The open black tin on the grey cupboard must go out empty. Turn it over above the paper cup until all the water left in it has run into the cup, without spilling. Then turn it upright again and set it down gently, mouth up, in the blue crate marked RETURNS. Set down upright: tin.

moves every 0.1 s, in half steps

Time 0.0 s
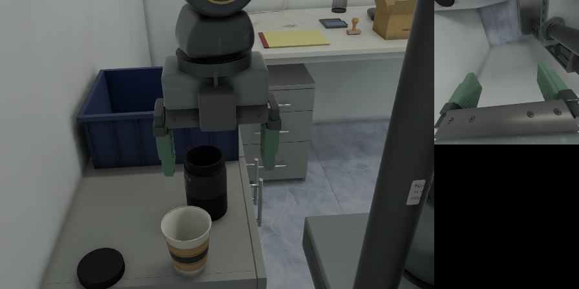C533 R495563343500600499600500506094e575516370

hold
R499500503500498500500
R499502506497494499500
R496504509494488499500
R495506515493480500500
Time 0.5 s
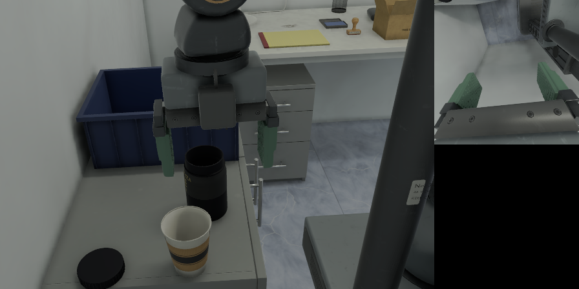C533 R494564344501600497599500513094e575516370

R492510521489474502500
R493510526487468501500
R492510529485466502500
R490510530486466504500
R490510530487468506500
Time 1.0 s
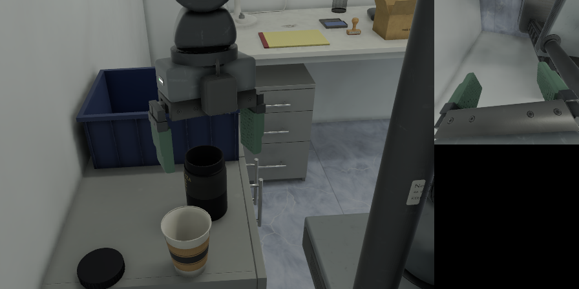C533 R492566351501599485591506541094e575516371

R492510529486468509500
R492510529486468511500
R493508530487468513500
R491508531488468515500
R491508531489468516500
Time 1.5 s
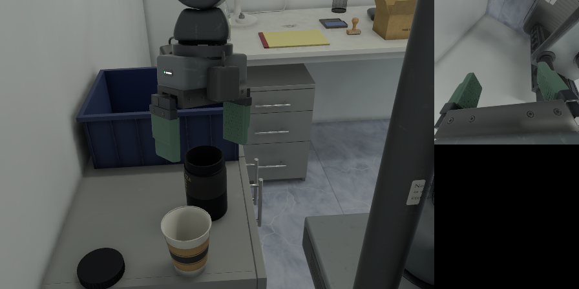C533 R489569359496596472573522564094e576516372

R493506533489470516500
R494506535490470518500
R492506536492470521500
R494504535493472523500
R494504535495472522500
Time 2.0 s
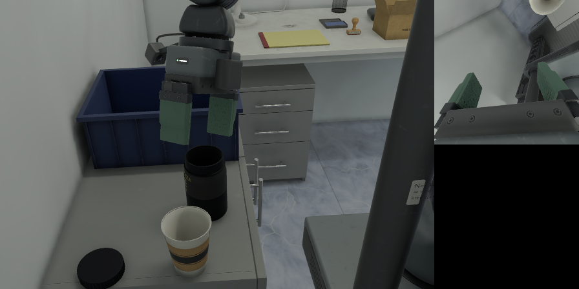C533 R487570367488592462551538577094e576515373

R495504536496472524500
R493504538497474525500
R494502539498476527500
R496502538498476527500
R497502540501476528500
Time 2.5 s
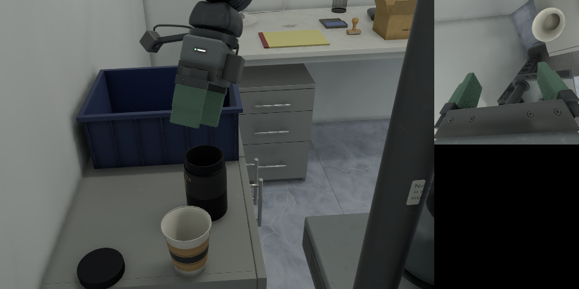C533 R485571379475586455517550585094e577515374

R496504543504478528500
R497508544504478528500
R496518550504478528500
R495532555505478530500
R495546563507478529500
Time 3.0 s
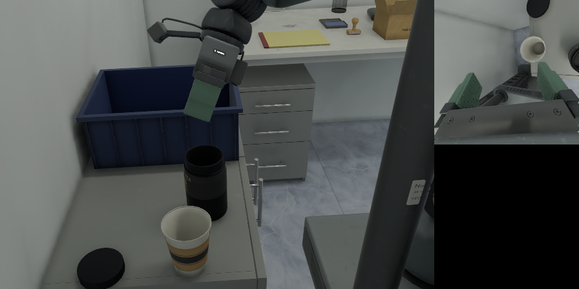C533 R484575390464579451489548587094e575516377

R496558569507478529500
R501566573508478528500
R507568574510482531500
R513568572513484532500
R518570574515486531500
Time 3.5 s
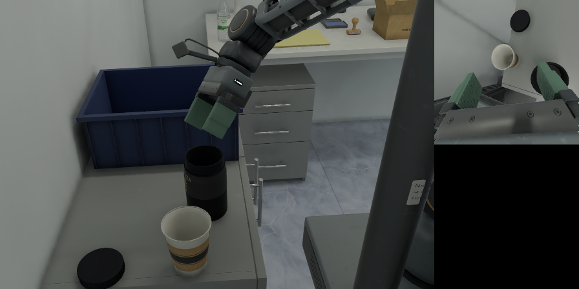C533 R485594412450571450459532586094e567518386

R523570573518486529500
R529570572521488529500
R532566565522492527500
R531558556519494523500
R527544542515496516500
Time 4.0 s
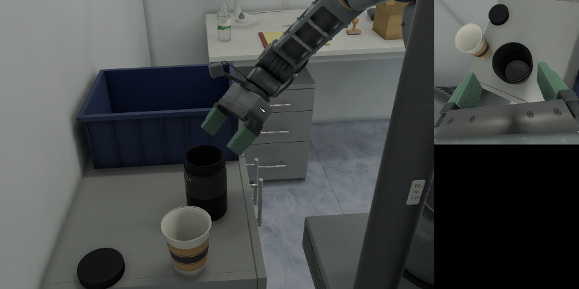C533 R493611429437565457447506585094e563523399

R519530526511498510500
R509514514508498505500
R503504505
R501500502
hold
hold
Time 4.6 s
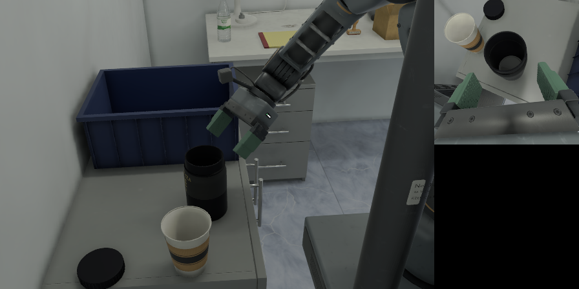C533 R494614432435564459446500584094e562524402

R495504496
R489512493
R480522487
R469532481
R467540478
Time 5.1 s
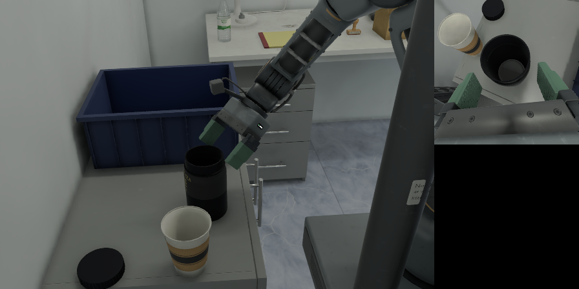C533 R489620429436564459446500584094e559526404

R468542480
R473536484
R478528488
R486518492
R492510495
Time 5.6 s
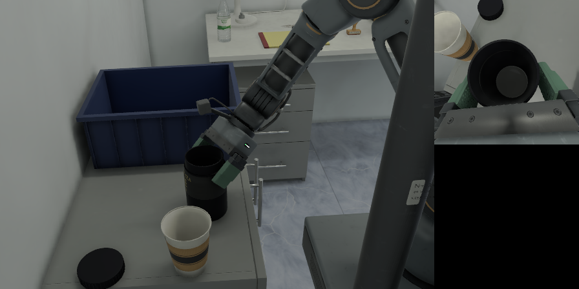C533 R483627425436565459446500584094e552530406

R496504498
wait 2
R502500499500500500460
R502500499500500500460
R500500500500500500460
hold
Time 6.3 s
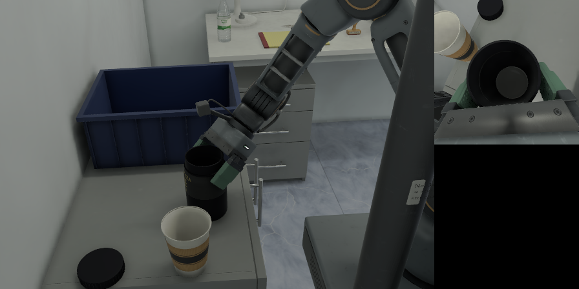C533 R483628425436565459447500585089e552530406

R500500500500500500460
R500500500500500500490
R500500500500500500490
R500496500500500500490
R500488500
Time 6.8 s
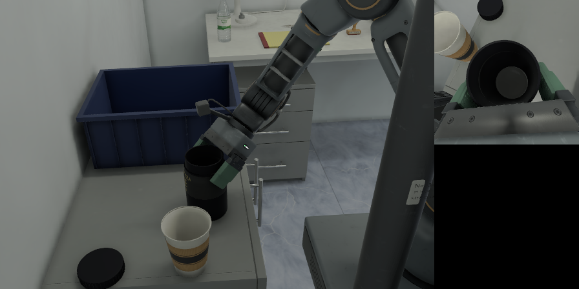C533 R483627425436565459447500585089e552530406

R503476493
R510466486500498496500
R521464470498494489500
R532468454498490485500
R544478434496486479500
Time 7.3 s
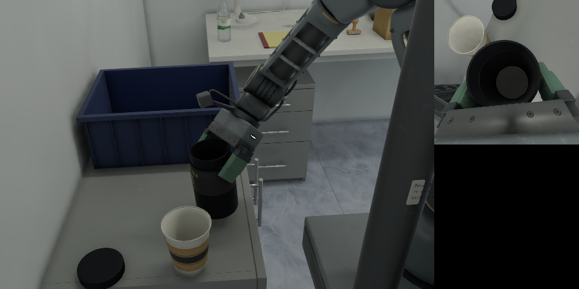C533 R489620417444569455443506582089e557525399

R551488423497484473500
R555496415498482471500
R557498414498482471500
R556500420499484472500
R549500429501484476500
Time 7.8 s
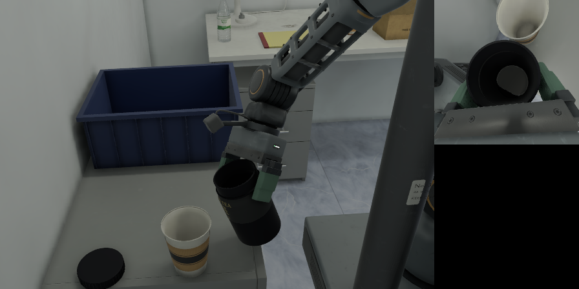C533 R503619395471580448435523572089e565519387

R537500446500488481500
R524500466499492487500
R513500483
R505500492501498497500
R502500499
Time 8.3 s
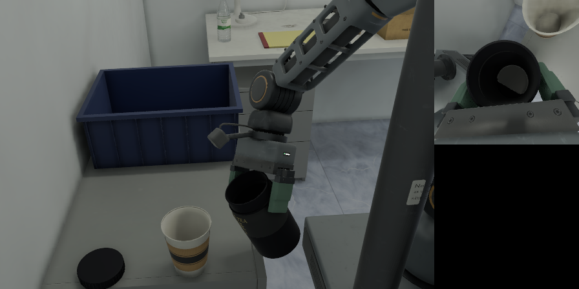C533 R508619389480583447433528569089e567517383

hold
hold
R499498498499500498500
R496498498498502494500
R492496495501504487500
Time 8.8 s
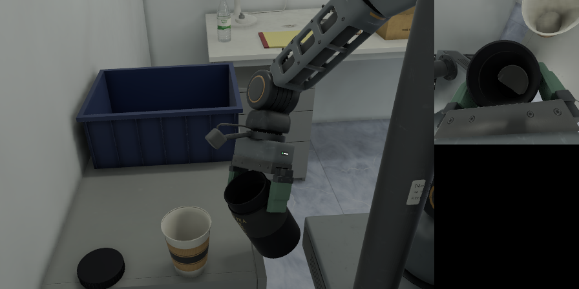C533 R508619388482583447434530569089e567518383

R490496495503506479500
R486496492501508471500
R482494490500508467500
R481494488501510464500
R483494487501510464500
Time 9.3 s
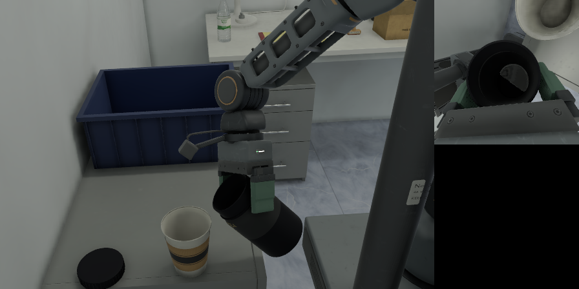C533 R503618386503586449452546574089e561519384

R481494488499514465500
R480494487498516466500
R481494486496518467500
R481494486497520469500
R483494487495522470500
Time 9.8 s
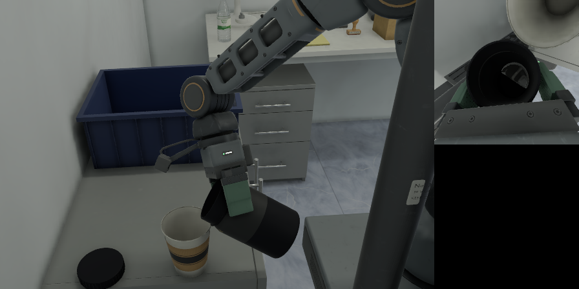C533 R498616382521581445480558579089e551523385

R483496487493522471500
R484496489493520471500
R485494491493518474500
R489494493492516477500
R491494494493514481500
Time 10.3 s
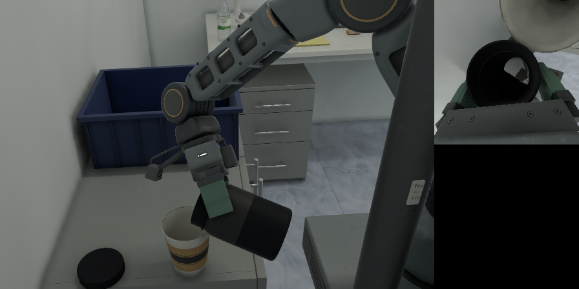C533 R494615379530571436509565576089e543528388

R492496495494512483500
R495496496493512485500
R495496496494510487500
R496496498495508489500
R496496498496506490500
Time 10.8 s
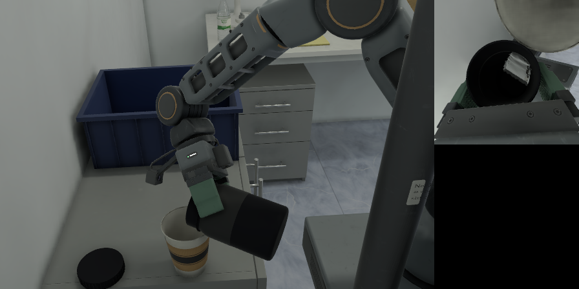C533 R493614378532564430524566571089e540531389

R496498498496506493500
R498498497496506493500
R499498498496504493500
R497496499496504493500
R496496498497506492500
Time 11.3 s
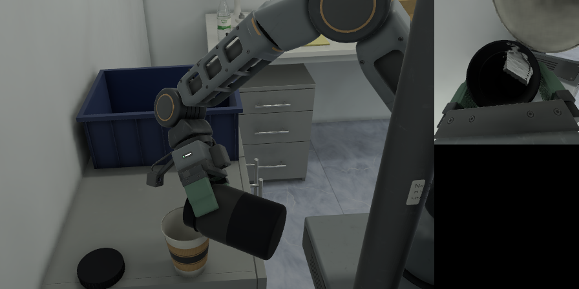C533 R492613378532559426532567567089e538532390

R498498497497506492500
R499498498497504495500
R497498499496504493500
R497498499496506493500
R498498497496506493500
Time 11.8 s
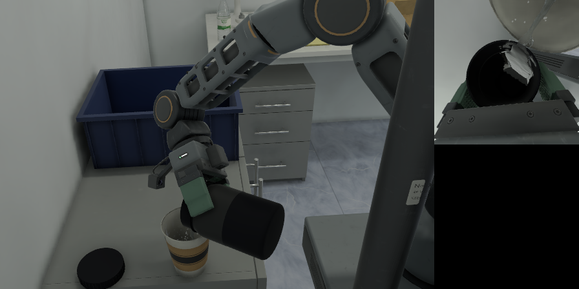C533 R491613377532556423538567564089e537533391

R501498497496504493500
R499498498496504493500
R497498499496506493500
R498498497496506493500
R498496497496506493500
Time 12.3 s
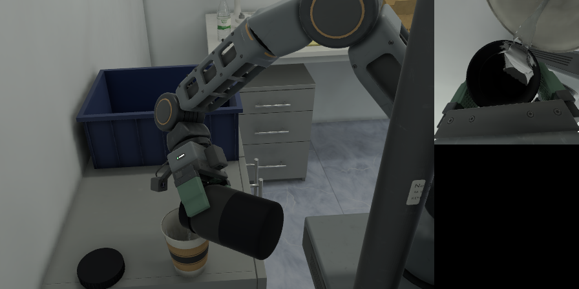C533 R490613376532550419546566559089e536534392

R496496498495506492500
R496498498494508490500
R494498499491510489500
R494496499491510489500
R494496499491510489500
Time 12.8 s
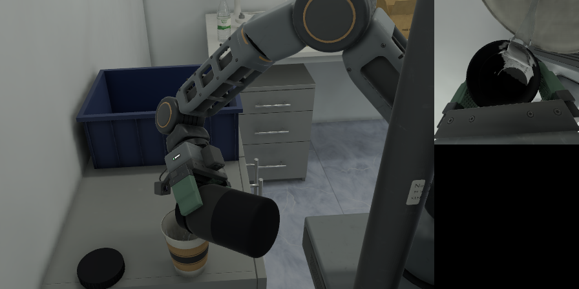C533 R489612376529542414557565551088e534536394

R494496499490510488500
R492496498489512486500
R488498500488514484500
R489496502485516484500
R488496503482516483500
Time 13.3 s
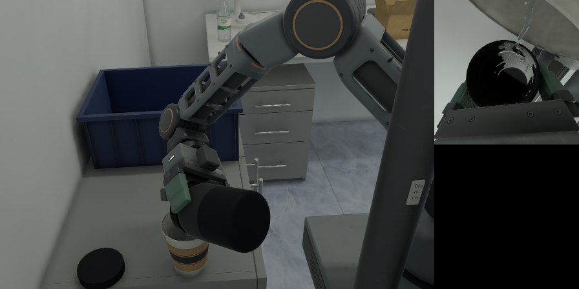C533 R486611376523527406571561535088e532540396

R484494505479518482500
R483496506478520481500
R484496508479520482500
R486496509480518484500
R490496506483514487500
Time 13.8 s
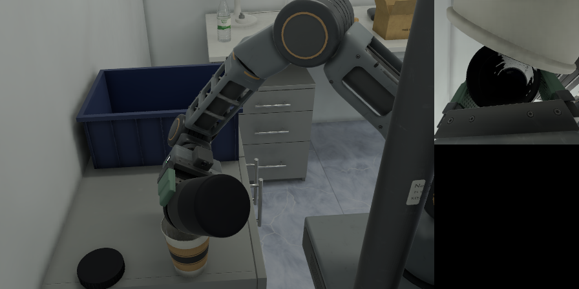C533 R482610378509506401584553511088e529544401

R495498503489510493500
R498498501493504497500
hold
R500500500500500500500
hold
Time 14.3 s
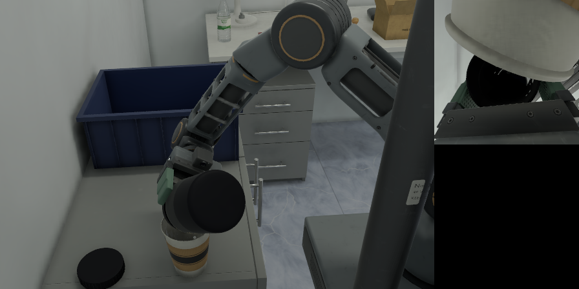C533 R482610378506502400586551506088e528546402

R500500500
hold
hold
hold
hold
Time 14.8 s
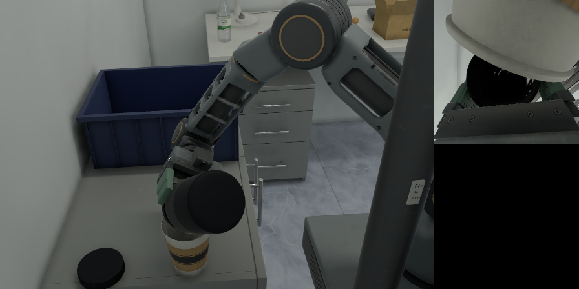C533 R482610378506502400586551506088e528546402

hold
hold
R502498499504500502500
R502498496508500505500
R506496491514498510500
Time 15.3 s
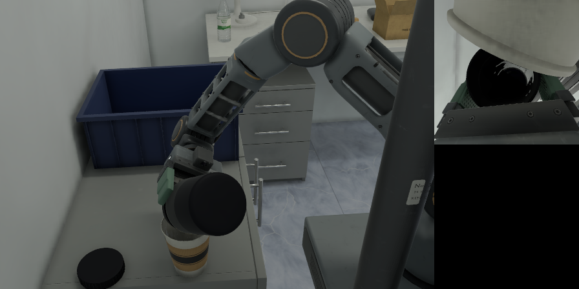C533 R482610378506507400584553509088e529545401

R508496490520498513500
R511494488525498517500
R512494485530498521500
R510494486533496522500
R509492492532498520500
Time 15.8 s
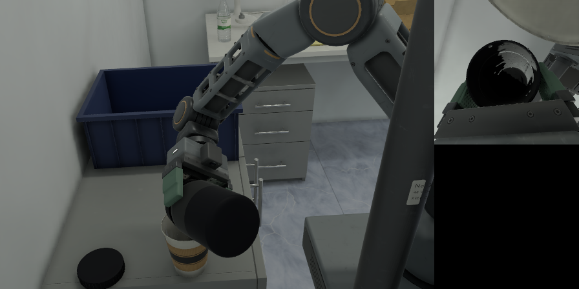C533 R485608374505533406573563526088e537535395

R505488511530500521500
R499484532530502521500
R489478561530506521500
R482474584529508520500
R480470600531510519500
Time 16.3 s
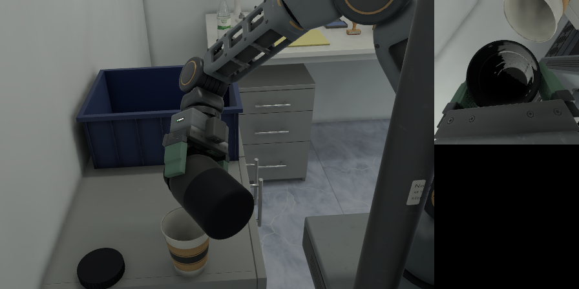C533 R482603389492558419562567541088e546528393

R476470605531512519500
R476468608531512519500
R477468609532512517500
R477470609534512516500
R476470608534512516500
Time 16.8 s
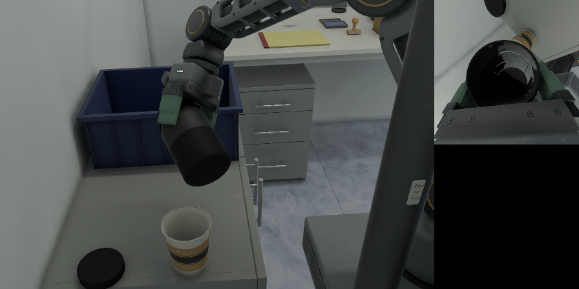C533 R476595418473576441556562554088e551527398

R474470609533512515500
R475468610533512515500
R475468610533512515500
R475470610533512515500
R474470609535512514500
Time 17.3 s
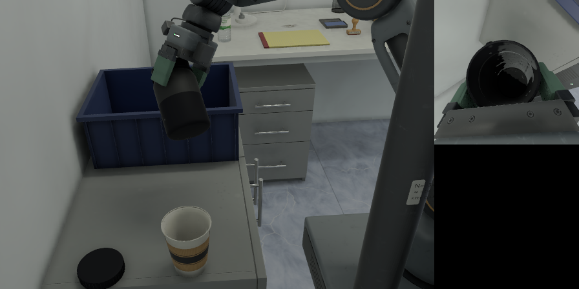C533 R470587444458585467555553565088e551529404

R474470609535512511500
R475468610535512511500
R475472610535512511500
R475484606535512511500
R475498603535512511500
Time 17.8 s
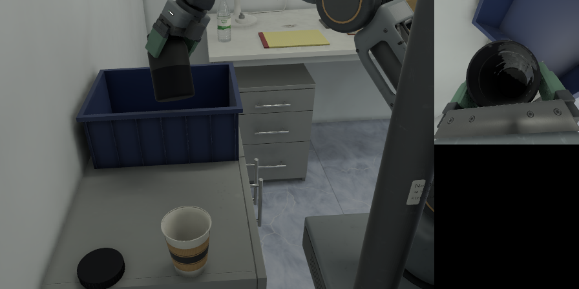C533 R462580476447585503558534574088e547536412

R477522598537512510500
R479544591538514507500
R481562586536514505500
R481570583535512506500
R481576583535512506500
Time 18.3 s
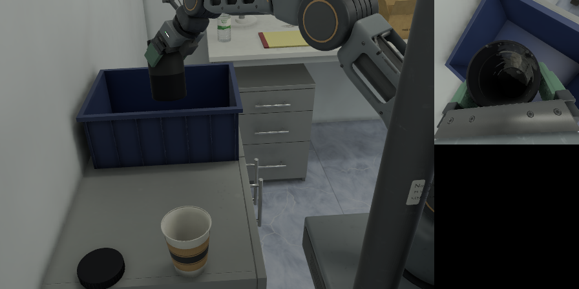C533 R457593500444574536565513575088e542546419

R483578577534512505500
R486584561527510502500
R489590542520508502500
R493592523511504502500
R495590508
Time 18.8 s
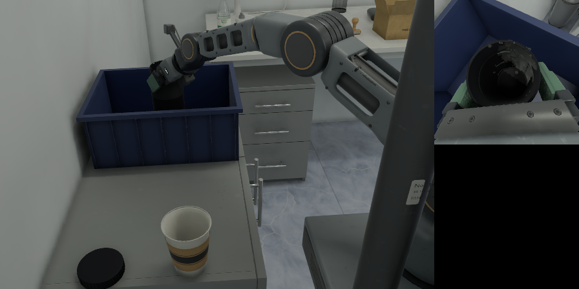C533 R454613512445565553570501571088e536559425

R500576500502500499500
R502558499
R501538497
R500522500
R500512500
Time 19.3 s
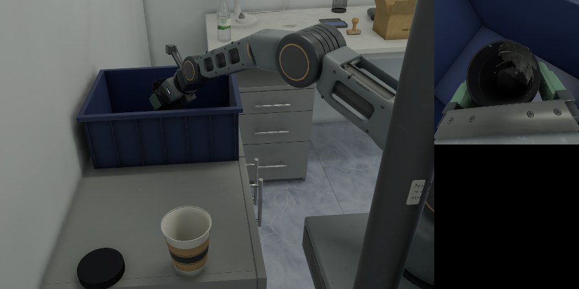C533 R453626513446564554570500571088e534565427

R502510499
hold
hold
R502508499499500498510
R502506499
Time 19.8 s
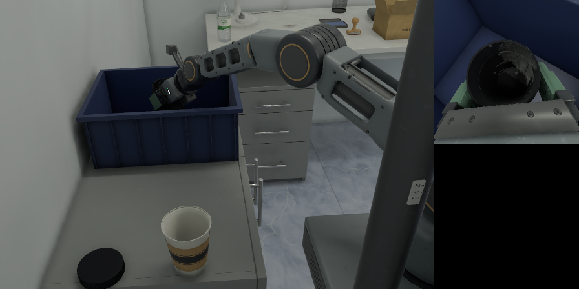C533 R454626513445564554570500571088e534565427

hold
hold
hold
hold
R500494500
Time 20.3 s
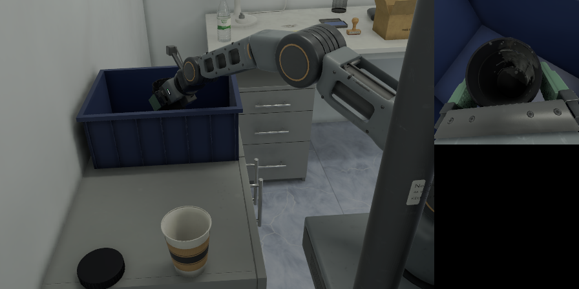C533 R454627512446565554570500571094e534565427

R500484500
R500466500
R500448500
R502428499
R502414496
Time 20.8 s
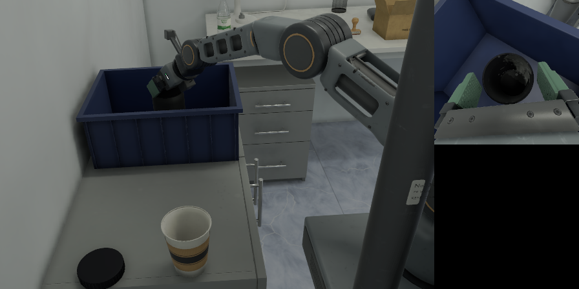C533 R454614512446565554570500571094e536561425

R507400493
R511396488
R516404485
R516420485
R512444490
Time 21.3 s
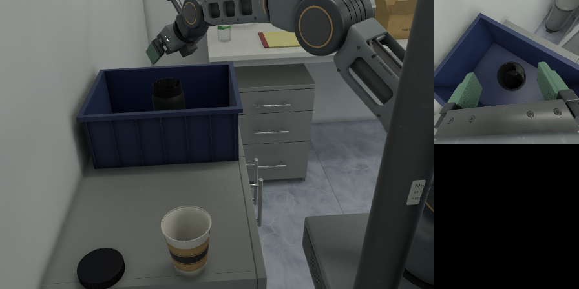C533 R457591509446564554570500571094e541548420

R507466493
R504486495
hold
R500500500
hold
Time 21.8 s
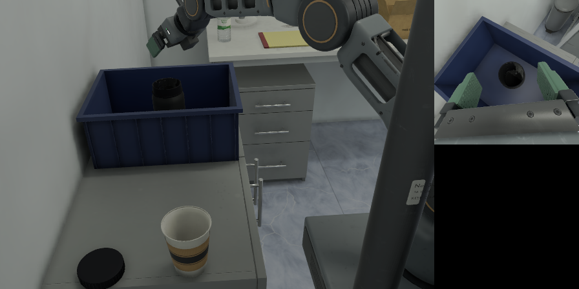C533 R458586508446565554570500571094e542546419

hold
hold
hold
hold
hold
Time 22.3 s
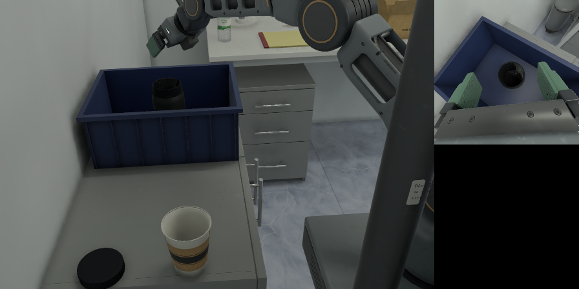C533 R458587508446565554570500571094e542546419

hold
hold
hold
hold
hold
